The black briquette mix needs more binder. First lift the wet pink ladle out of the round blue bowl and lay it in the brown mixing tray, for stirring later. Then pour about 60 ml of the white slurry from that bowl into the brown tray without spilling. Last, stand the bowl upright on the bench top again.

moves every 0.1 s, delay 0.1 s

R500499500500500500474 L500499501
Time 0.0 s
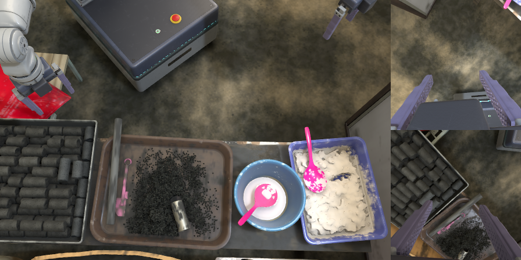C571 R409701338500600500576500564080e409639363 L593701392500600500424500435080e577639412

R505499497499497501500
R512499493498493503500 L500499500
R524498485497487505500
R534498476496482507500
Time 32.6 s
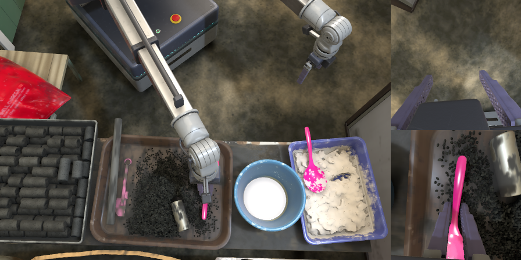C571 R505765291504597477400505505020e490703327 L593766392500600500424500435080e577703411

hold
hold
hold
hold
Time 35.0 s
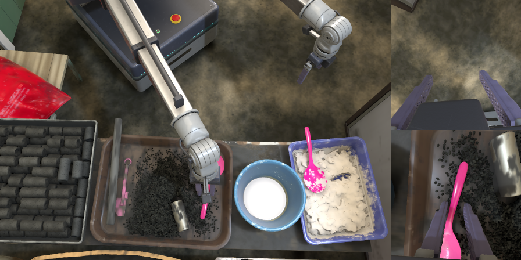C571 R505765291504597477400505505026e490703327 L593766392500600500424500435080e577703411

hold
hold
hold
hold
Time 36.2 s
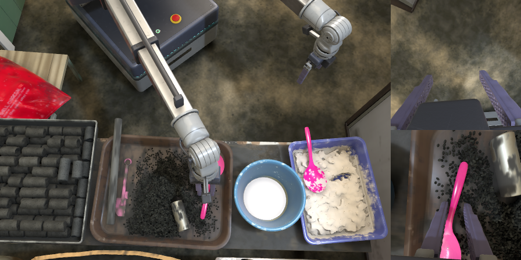C571 R505765291504597477400505505026e490703327 L593766392500600500424500435080e577703411

hold
hold
hold
hold
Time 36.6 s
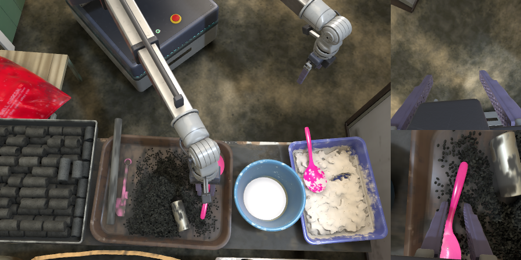C571 R505765291504597477400505505026e490703327 L593766392500600500424500435080e577703411

hold
hold
hold
hold
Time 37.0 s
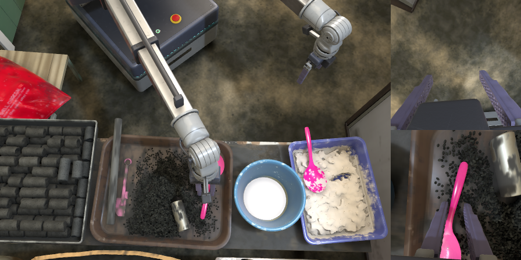C571 R505765291504597477400505505026e490703327 L593766392500600500424500435080e577703411

hold
hold
hold
hold
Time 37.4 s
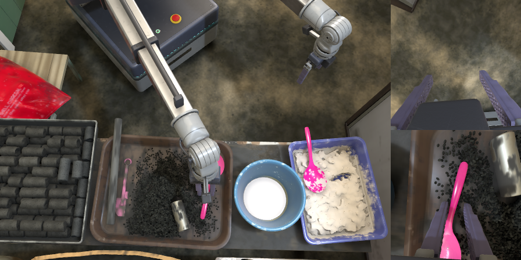C571 R505765291504597477400505505026e490703327 L593766392500600500424500435080e577703411

R500497500 L499497501
R500492500e500494499 L499492501e500494500
R499484501e500486500 L500484501e500486500
R499476501e499480501 L500476500e500480500
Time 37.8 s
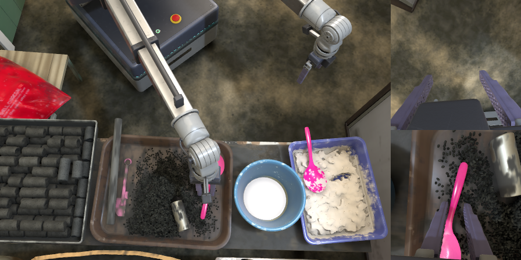C571 R505763290504597477400505505026e490701327 L593765392500600500424500435080e577701412

R500470500e499476502 L500470500e500476500
R500468500e500476503 L500468500e500476500
R500469501e500477502 L500469500e500477500
R500469501e500477501 L500469501e500477500
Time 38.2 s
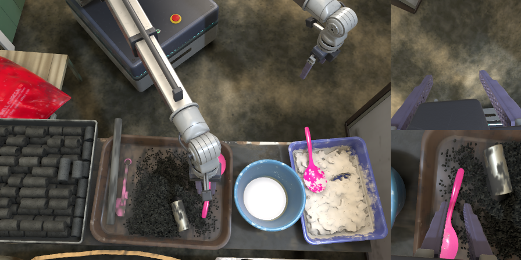C571 R505754290504597476400505504026e490693327 L593756392500600500424500435080e577693411

R500469500e500477500 L500469501e500477500
R500471500e500477499 L500470501e500477500
R499476500e500476496 L500475500e500476500
R499484501e500485497 L499484500e500485500
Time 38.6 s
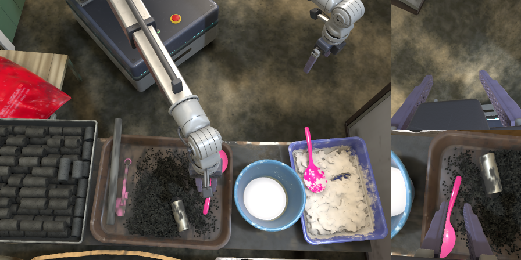C571 R505743290504597476400505504026e490681327 L593745392500600500424500435080e577681411

hold
hold
hold
hold
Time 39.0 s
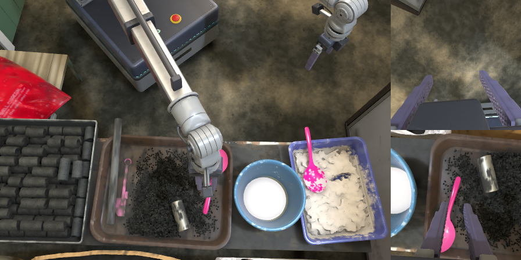C571 R504741291504597477400505505026e490680327 L593742392500600500424500435080e577680411

hold
R501498500500501500512
R504498500499505499500
R509497500498510497500
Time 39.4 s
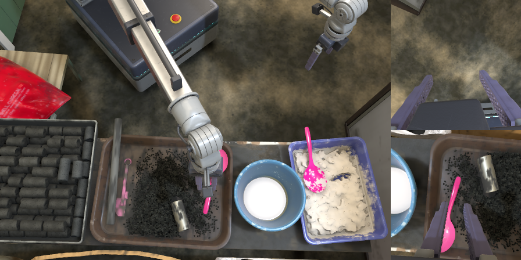C571 R505741291504597477400505505026e490680327 L593742392500600500424500435080e577680411

R515496500497517494500
R521495499496524493500
R524494499495528492500
R524494500494529491500
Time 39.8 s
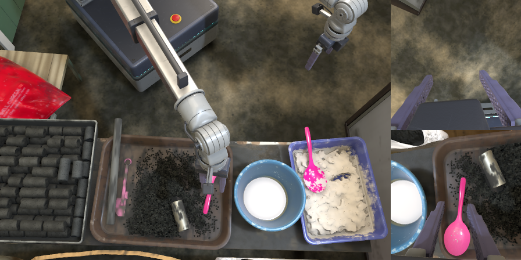C571 R510740290504596473404512527038e495680329 L593742392500600500424500435080e577680411

R523493500494529491500 L500498501
R523493501494530491500
R522494502494530491500
R522494505495530491500 L500499500
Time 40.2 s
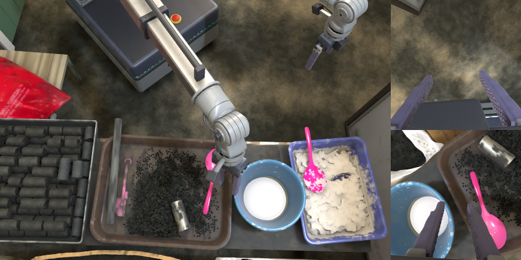C571 R521738290502593462429528565038e507679335 L593742392500600500424500435080e577679412

R521494506494530491500
R522494507494530491500
R523494510494530491500
R525494512494530491500
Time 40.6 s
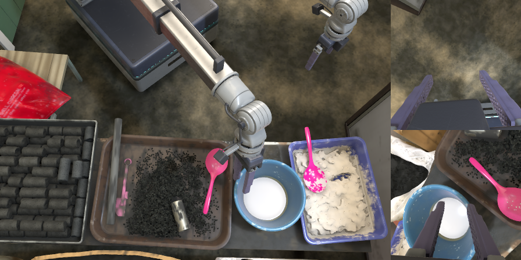C571 R530736292496590456466541585038e519680341 L593743392500600500424500435080e577680411

R527494516494530491500
R530494519495530491500
R536495524495528492500
R541496526496525493500
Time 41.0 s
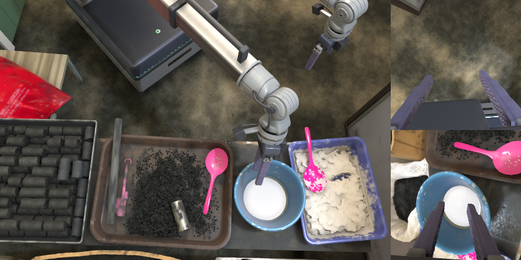C571 R542734299488587452508549587038e535680349 L593742392500600500424500435080e577680411

R536497523497517495500
R527497517498510497500
R514498509
hold
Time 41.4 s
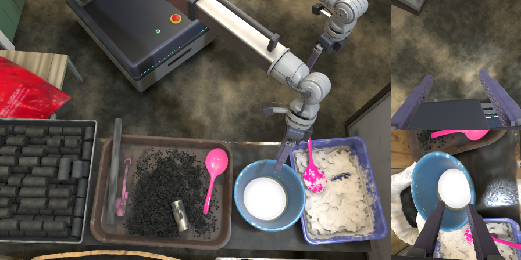C571 R555734307482586452529552581038e548680355 L593743392500600500424500435080e577680411

hold
hold
hold
hold
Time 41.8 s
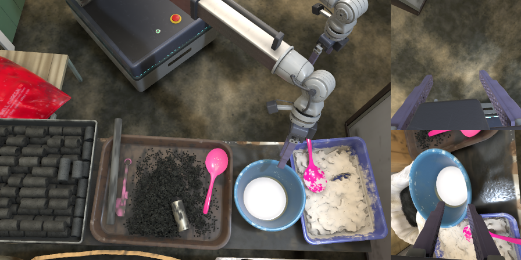C571 R556734308482586452529551581038e548680355 L593743392500600500424500435080e577680411

hold
hold
hold
R499501500 L499501501
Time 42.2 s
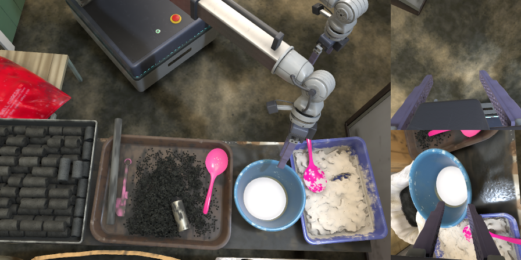C571 R556734308482586452529551581038e548680355 L593743392500600500424500435080e577680411

R499508500e499510500 L499508501e500510500
R500518500e499518499 L500518500e500518500
R500525501e499523498 L500525500e500523499
R500528501e498524497 L500528500e500524500
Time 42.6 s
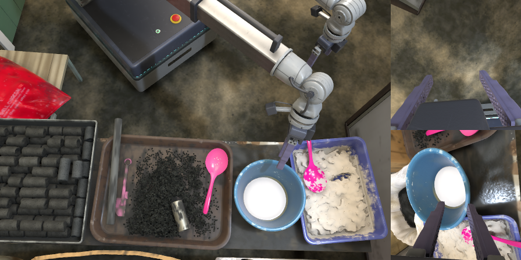C571 R556737308483586452529551581038e548683354 L593746392500600500424500435080e577683412

R499528501e498524497 L499529500e500524500
R500525500e499523499 L500527500e500523500
R500519500e500523503 L500522500e500523500
R500510500498500500500e501514503
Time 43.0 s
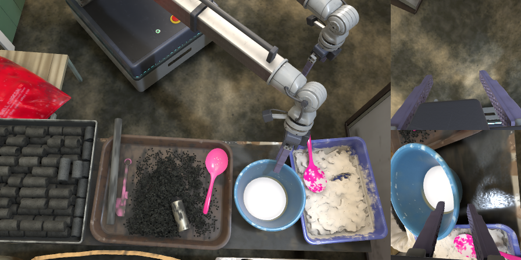C571 R556748308483587453529550582038e548693354 L593756392500600500424500435080e577693411

L499503501
L499497501
hold
hold
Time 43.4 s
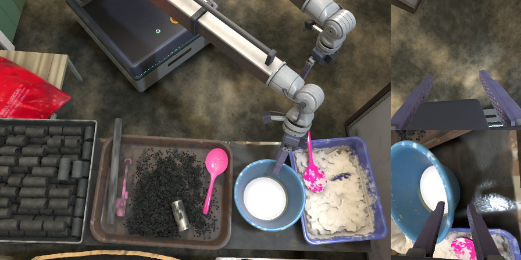C571 R556751307483586452529551581038e548697355 L593760392500600500424500435080e577697411

R499499499500500500482
R498499497500500500474
R498499495
R498498495
